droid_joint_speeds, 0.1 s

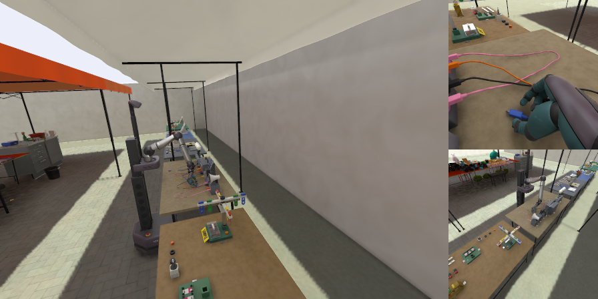R joints 3 68 -22 95 116 -34 18, 484 -328 24, 41 -44 -80, -73 -68 0, 15, tips 15 26 124, 15 68 125, 7 44 74, -10 40 66, -21 39 59. Torso joints 745. Base. Camera 266 -2136 882, 28 92 -27, 95 -31 -5

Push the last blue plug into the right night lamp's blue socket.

[0.03, 0.06, 0.01, -0.06, -0.01, 0.00, 0.01, 0.85, 0.000, 0.000, 0.000, 0.000, 0.000, 0.000, 0.000, 0.000, 0.000, 0.000, 0.000, 0.000, 0.000, 0.000, 0.000, 0.000, 0.000, 0.000, 0.00]
